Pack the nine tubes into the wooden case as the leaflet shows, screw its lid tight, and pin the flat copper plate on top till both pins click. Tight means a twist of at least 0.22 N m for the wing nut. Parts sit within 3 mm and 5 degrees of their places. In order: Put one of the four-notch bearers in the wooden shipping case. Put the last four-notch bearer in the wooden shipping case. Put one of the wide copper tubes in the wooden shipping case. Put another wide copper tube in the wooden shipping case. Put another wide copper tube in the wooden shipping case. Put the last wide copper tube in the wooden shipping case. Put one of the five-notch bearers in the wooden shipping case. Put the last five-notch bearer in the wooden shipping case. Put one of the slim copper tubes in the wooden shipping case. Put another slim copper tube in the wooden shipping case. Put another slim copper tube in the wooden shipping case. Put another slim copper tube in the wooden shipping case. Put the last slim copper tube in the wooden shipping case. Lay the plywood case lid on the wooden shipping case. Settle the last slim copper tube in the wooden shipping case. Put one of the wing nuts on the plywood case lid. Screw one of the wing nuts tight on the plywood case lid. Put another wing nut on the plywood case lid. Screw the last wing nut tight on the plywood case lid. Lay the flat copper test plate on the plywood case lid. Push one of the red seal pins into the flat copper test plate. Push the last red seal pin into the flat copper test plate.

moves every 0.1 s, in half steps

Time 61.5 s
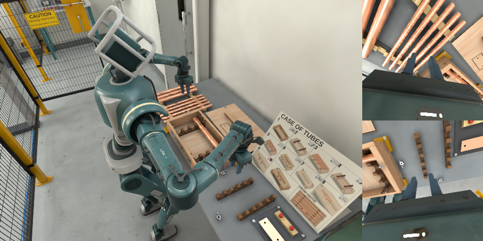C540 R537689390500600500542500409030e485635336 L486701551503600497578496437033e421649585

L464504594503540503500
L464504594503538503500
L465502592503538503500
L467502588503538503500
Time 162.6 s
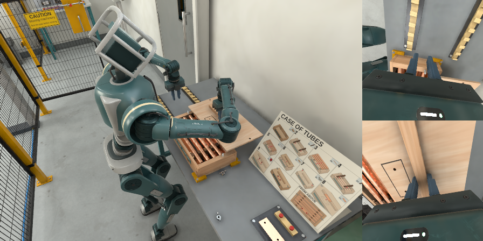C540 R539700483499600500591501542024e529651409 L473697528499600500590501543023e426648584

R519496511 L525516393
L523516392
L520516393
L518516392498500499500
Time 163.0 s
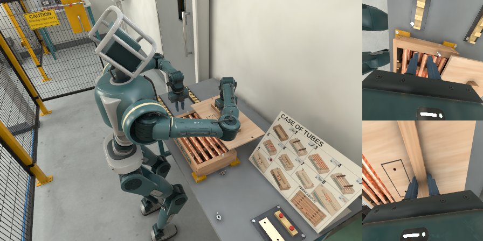C540 R542700485500600500591500542024e529650411 L479701505498600500590501543023e449653572

L516514391
L515514390
L513514389
L513514389498500499500
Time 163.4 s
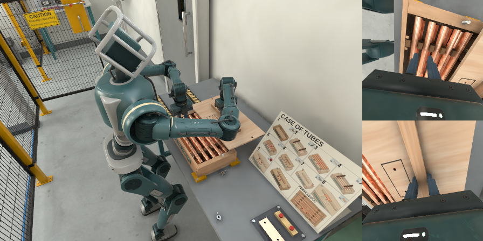C540 R542700485500600500591500542024e529650411 L482705481498600500590502543023e467658552

L512516396
L512516406
L509518436498500499500
L505522465
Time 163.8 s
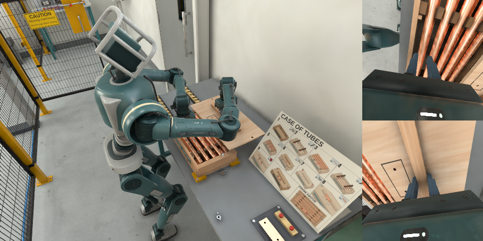C540 R542700484500600500591500542024e529650411 L485708463498600500590502543023e475660534

R500496500 L501514487
hold
L500500500
hold
hold
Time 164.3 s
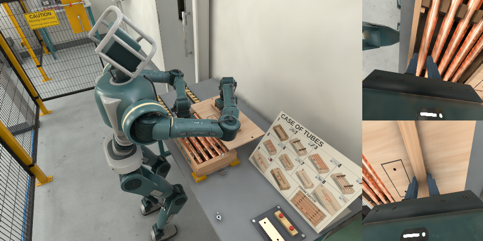C540 R542700484500600500591500542024e529650411 L485710460498600499590502544023e475661533

hold
L500514500
L500528500
L498532499
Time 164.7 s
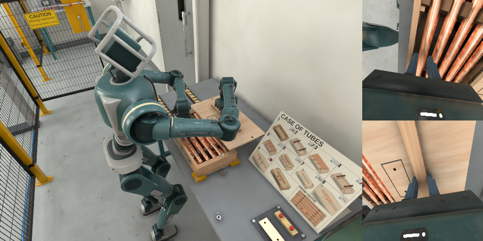C540 R542700484500600500591500541024e529650411 L485714460498600499590502543023e475662533

L498526499
L500522500
L502516501
L500510500
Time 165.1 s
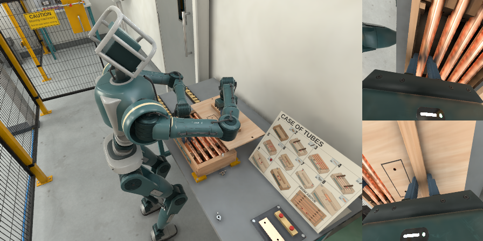C540 R542700484500600500591500541024e529650411 L485719460498600499590502544023e474665533

hold
hold
L500498500500500500486
hold
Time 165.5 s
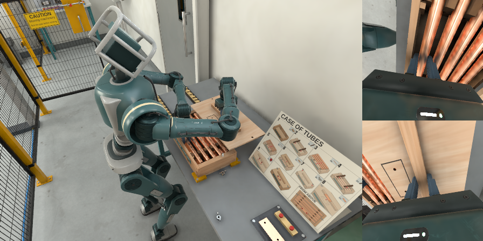C540 R542700484500600500591500542024e529650411 L485719460498600499590502544019e474665533

hold
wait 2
L498498499
L498494499
L502494496
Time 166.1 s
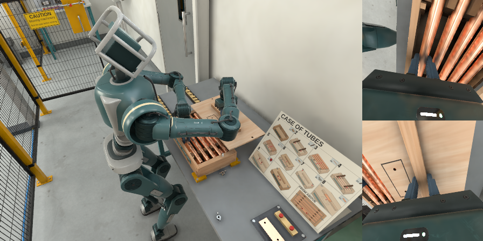C540 R542700484500600500591500542024e529650411 L485718460498600499590502544018e474665533

L502498495
L502502496
L500504500
L500504500
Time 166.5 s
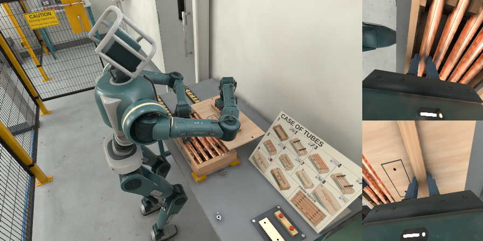C540 R542700484500600500591500542024e529650411 L486719459498600499590502544018e474665532

hold
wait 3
L498500499500500500510
L498500499500500500505
hold
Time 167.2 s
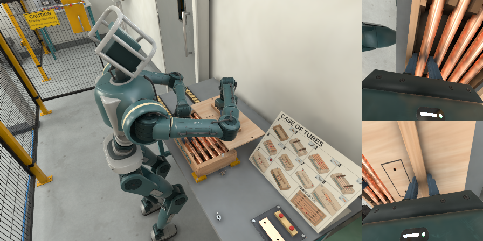C540 R542700484500600500591500542024e529650411 L486719459498600499590502544028e474665532

L500500500
L500490500
L499470502
L498450514
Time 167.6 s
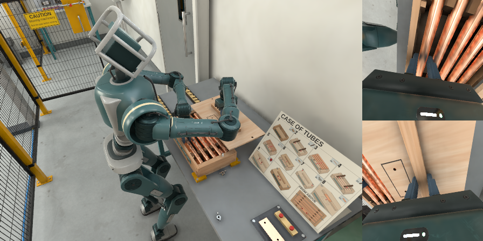C540 R542700484500600500591500542024e529650411 L486717459498600499590502544023e474664532

L495438540
L491440568
L488454589
L485468601
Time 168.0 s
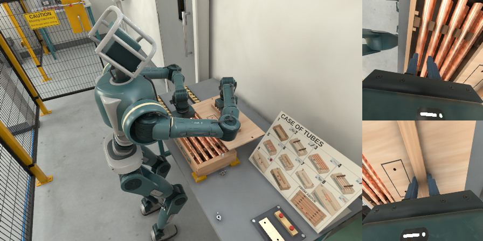C540 R542700484500600500591500542024e529650411 L484704472498600499590502543023e471657545

L485478605
L487486606
L484488607502500501500
L483488606
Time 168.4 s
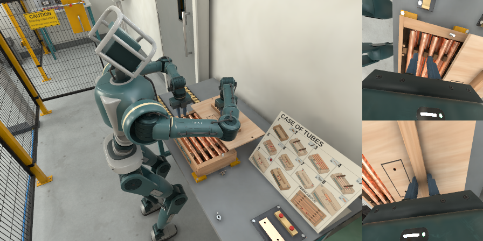C540 R542700484500600500591500542024e529650411 L480700495499600499590502543023e457654565

L480488607
R489496495 L480488607
R471496487e501496483 L479488605502500501500
R447496476e501498470 L476488606
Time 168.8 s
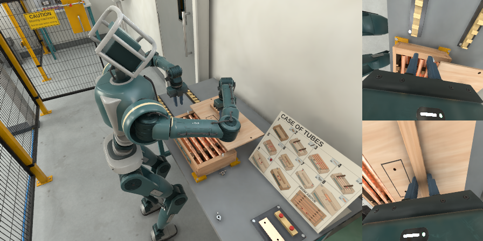C540 R540700484500600500591500541024e529650409 L477697516499600499590502543023e436650580

R423496465e499504462 L474486605
R408496456e497508457 L472486601
R401496453e496508461 L472486601
R402496454e495506472 L471486603502500501500
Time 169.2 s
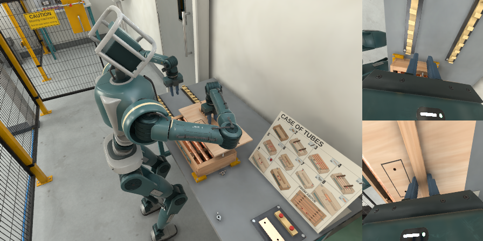C540 R523700476501600500591499541024e529652400 L471694538500600499590501543023e412644587

R409498459e496506479 L471486603
R425500466 L470484601
R448502474 L471486592
R472504485 L474488576
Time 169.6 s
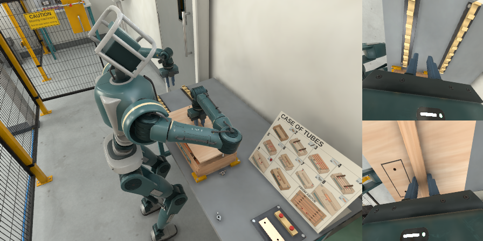C540 R505700467500600500591500541024e528653396 L463691563500600499590500543023e393640587

R489502495 L482492555
L490496533
L496498514
R500496500
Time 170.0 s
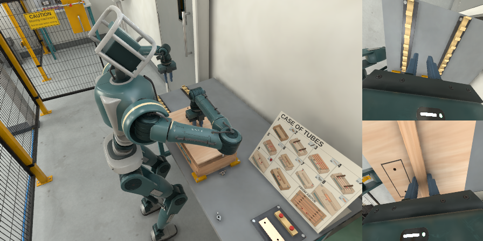C540 R503701467500600500591500541024e528654396 L460689571500600500590500543023e388639586

hold
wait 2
R500502500
R500506500
R500508500
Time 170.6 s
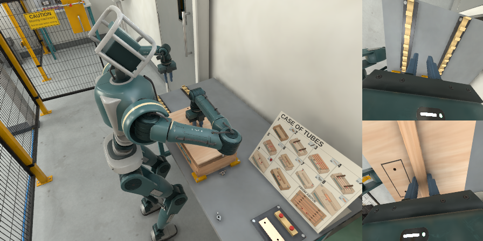C540 R503702467500600500591500542024e528654396 L460689571500600500590500543023e388639586

R500508500
R500510500
R500510500
R498512499
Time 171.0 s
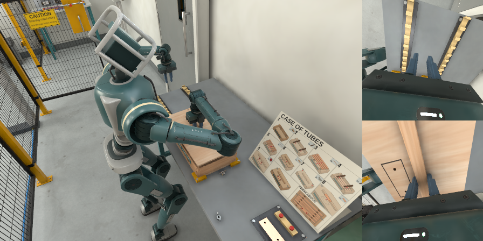C540 R503705467500600500591500541024e527656396 L460689571500600500590500543023e388639586

R498516499
R500516500
R500514500
R500508500
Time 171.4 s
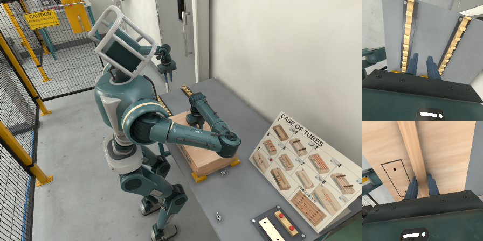C540 R503708466500600500591500542024e527658396 L460689571500600500590500543023e388639586

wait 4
R500496500500500500500
hold
hold
hold
R500500500500500500512
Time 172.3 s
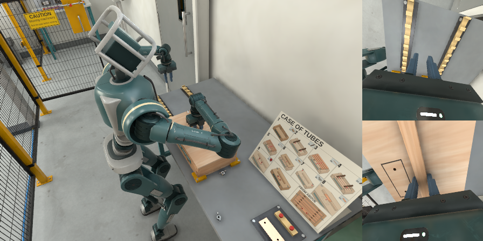C540 R503709466500600500591500541024e527658395 L460689571500600500590500543023e388639586

hold
hold
hold
R500494500
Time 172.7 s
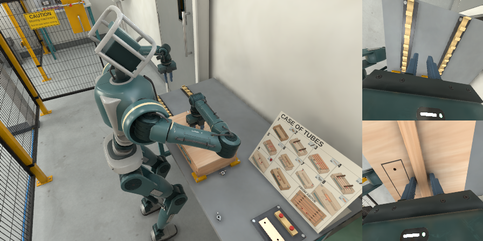C540 R503709466501600500591500541036e527658395 L460689571500600500590500543023e388639586

R498476499
R504460491
R518448466499502502500
R532452440499506502496
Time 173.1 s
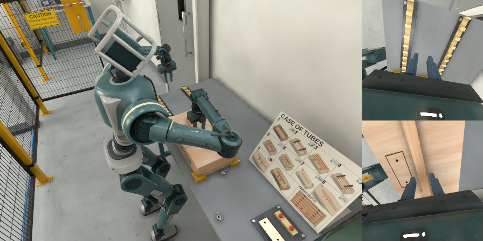C540 R505701463500600500591500541036e527654392 L460689571500600500590500543023e388639586

R541474420500506500500
R546498409500506500500
R547514405500508500500
R546520404500508500500
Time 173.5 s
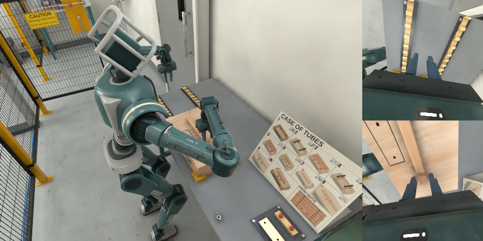C540 R514699444500600501593500536032e520650370 L460689571500600500590500543023e388639586

R544524403498506499500
R537526403498506499500
R529526401500508500500
R522526398500508500500
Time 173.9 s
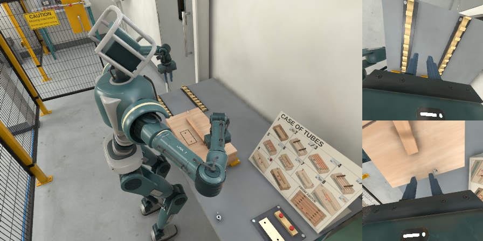C540 R523705420500600501595500530032e505645350 L460689571500600500590500543023e388639586

R515526395498508499500
R508526396498508499500
R501524397500506500500
R494524396500506500500
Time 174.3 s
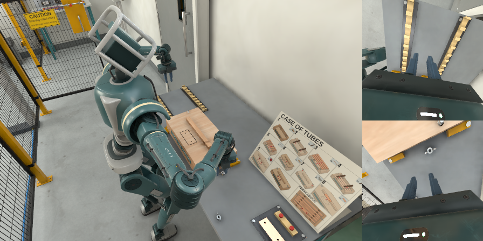C540 R525711397500600500597500525032e488637337 L460689571500600500590500543023e388639586

R488524396500508500500
R483524396500508500500e425464477
R481524397500508500500e430468484
R481524401500508500500e438468487
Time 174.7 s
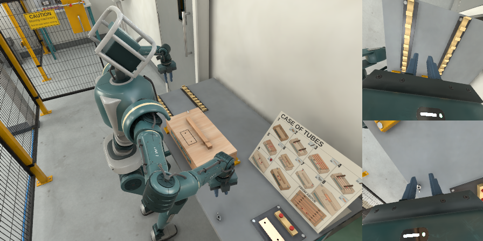C540 R521716375500600500598500520032e472629331 L460689571500600500590500543023e388639586

R482524404499506502500e451474493 L500500500
R488524420500504500500
R490526449500504500500
R496522476
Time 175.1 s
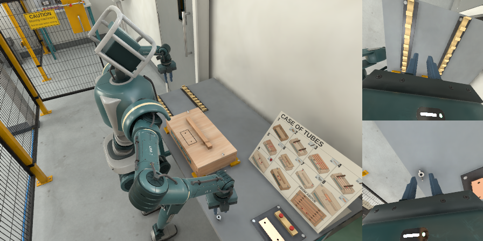C540 R518722360500600501599500516032e464624330 L460689571500600500590500543023e388639586

hold
R501502498
hold
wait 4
R496514500
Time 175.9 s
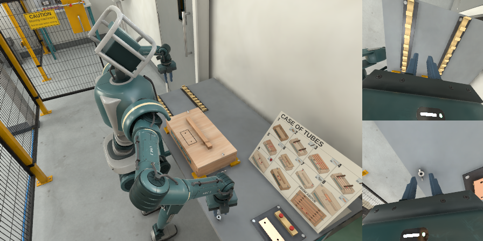C540 R518722359500600500599500516032e464624330 L460689571500600500590500543023e388639586

R492526499498498499500
R495534498
R498536499500498500500
R498530499
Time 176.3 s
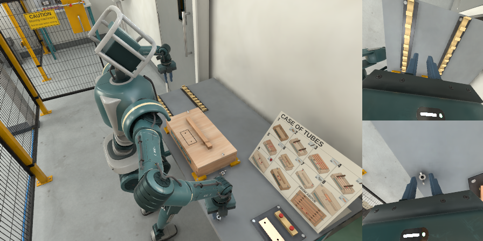C540 R517729359500600500598500518032e468626331 L460689571500600500590500543023e388639586

R500520500
R500510500
hold
hold
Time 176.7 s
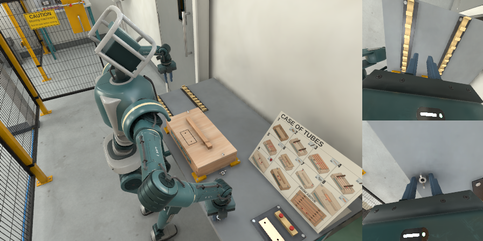C540 R517732359500600500598500518032e469627331 L460689571500600500590500543023e388639586

R500500500500500500477
hold
hold
hold
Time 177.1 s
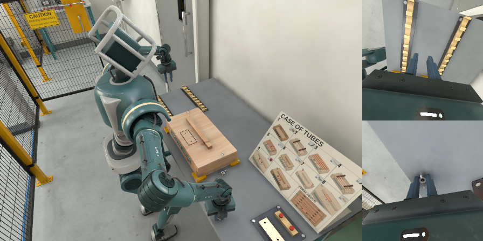C540 R517732359500600500598500518017e469627331 L460689571500600500590500543023e388639586

hold
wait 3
R500480500
R501454503
R501428507
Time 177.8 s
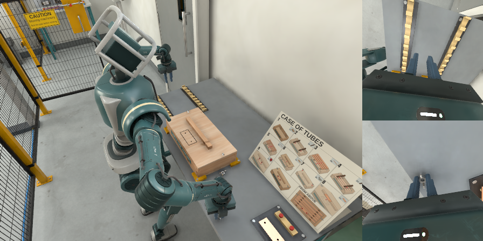C540 R517727359500600500598500518017e467625331 L460689571500600500590500543023e388639586

R504410515e456484495
R508404530e466492498
R512406547e485498500
R513424568e515510500
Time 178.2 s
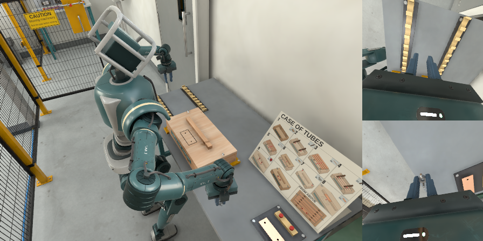C540 R519707366500600500598500518017e460623330 L460690571500600500590500543023e388639586

R516442586e545522503
R521464599
R520482606
R518494607
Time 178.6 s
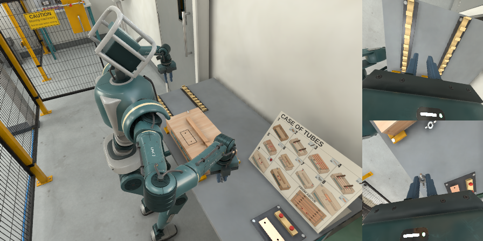C540 R523698386500600500598500518017e473629332 L460689571500600500590500543023e388639586

R514502610
R507506611
R501504610
R493502609e593546566
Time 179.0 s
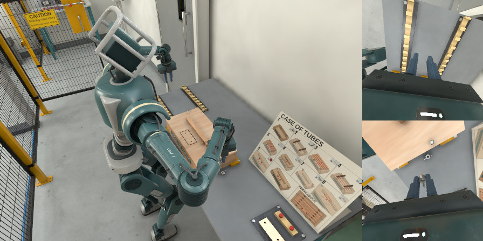C540 R524699410500600500598500518017e495641342 L460689571500600500590500543023e388639586

R488504609e589540575
R484504609
R480504607
R476502606
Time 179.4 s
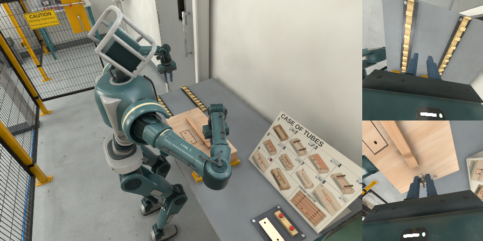C540 R521699434500600500598500517017e514650360 L460689571500600500590500543023e388639586

R472502606
R467502606
R466502605
R465502602
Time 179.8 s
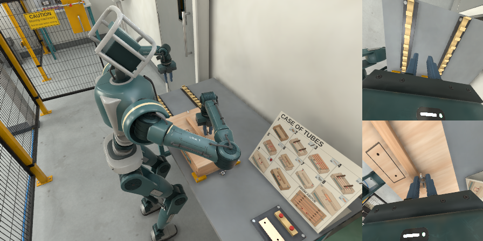C540 R514700457500600500598500518017e525656384 L460689571500600500590500543023e388639586

R462502603
R462502603
R461502601
R460502603
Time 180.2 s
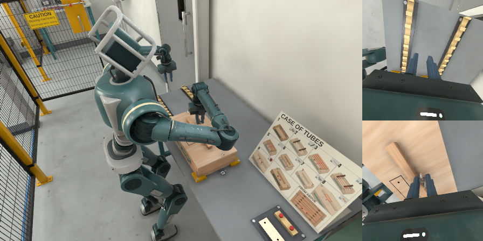C540 R506700480500600499598501518017e527659409 L460689571500600500590500543023e388639586

R460502603e486496608
R460502603
R463502602
R463504597
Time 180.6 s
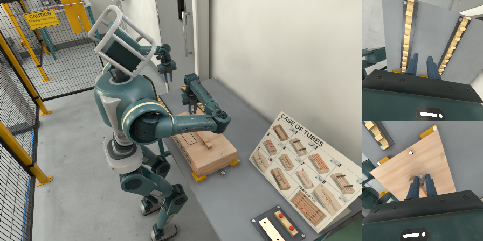C540 R497701502500600499598501518017e522659433 L460689571500600500590500543023e388639586

R466504590
R475506565
R486506540
R495504520
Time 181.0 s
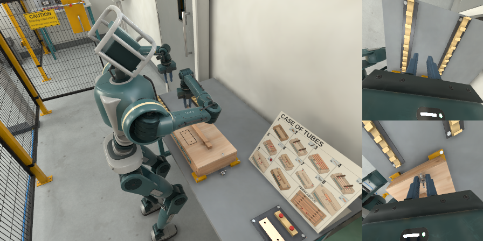C540 R491702517500600500598500517017e515658447 L460689571500600500590500543023e388639586

hold
hold
hold
hold
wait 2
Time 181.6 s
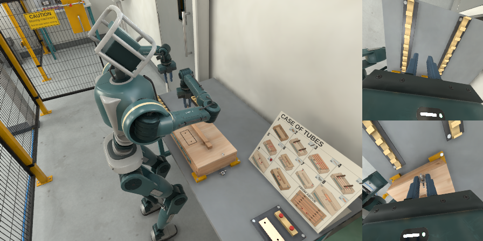C540 R491702518500600500598500518017e515658447 L460689571500600500590500543023e388639586

R501508487501500498500
R502514477
R503516479
R500516489
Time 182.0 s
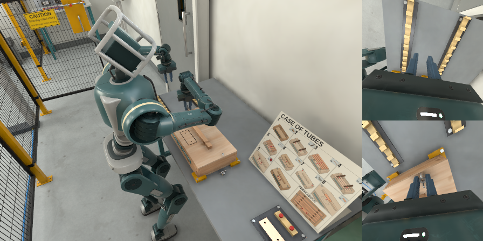C540 R492705514500600501598499518017e516660444 L460689571500600500590500543023e388639586

R500514496
R500512500
R500512500
R500512500
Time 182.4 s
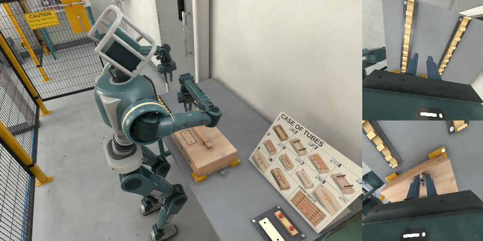C540 R491708514500600501598500518017e516661444 L460689571500600500590500543023e388639586

R500508500
hold
hold
R500500500
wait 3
R500500500500500500513
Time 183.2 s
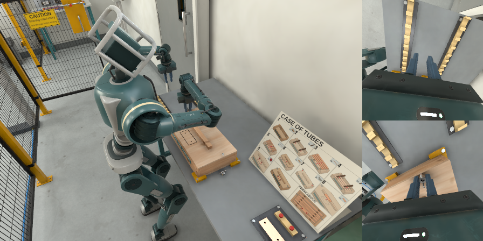C540 R491708514500600500598500518017e516661444 L460689571500600500590500543023e388639586

hold
hold
hold
R500496500
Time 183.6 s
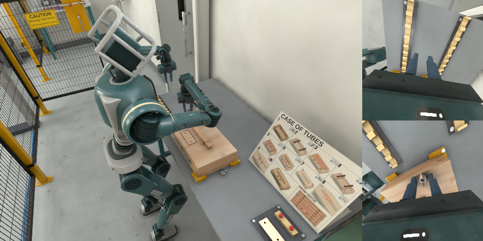C540 R491708514500600501598500518030e516661443 L460689571500600500590500543023e388639586

R500486500
R500474500
R500460500
R501454498
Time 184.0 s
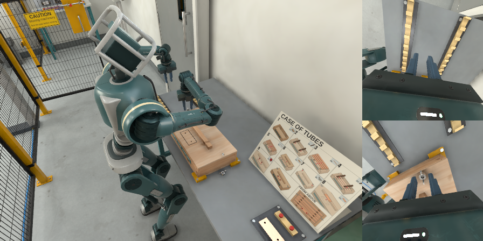C540 R491703514500600501598500518030e517659444 L460689571500600500590500543023e388639586

R500464500e506472505
R500476500e505476504
R500490500497500501500e503484503
Re501492503
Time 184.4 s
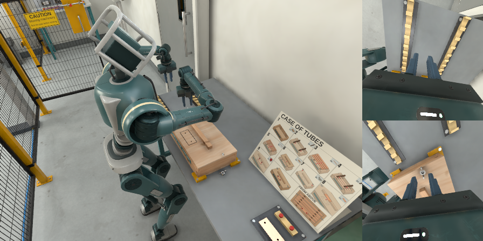C540 R491697514500600500598500518030e518654445 L460689571500600500590500543023e388639586

hold
hold
B500499500
B499495500
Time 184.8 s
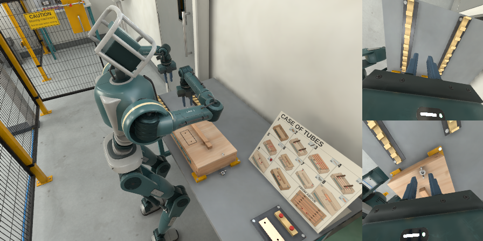C540 R491697514500600500598500518030e518654445 L460689571500600500590500543023e388639586

B498488500
B496480500
B495474500
B495470500
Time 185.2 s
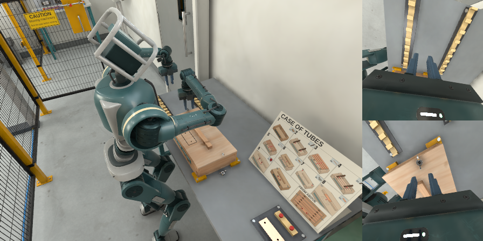C540 R494697505500600500598500518030e520654437 L463689561500600500590500543023e390639578

B495467501
L500500500 B495467501
B495469500
B495472500
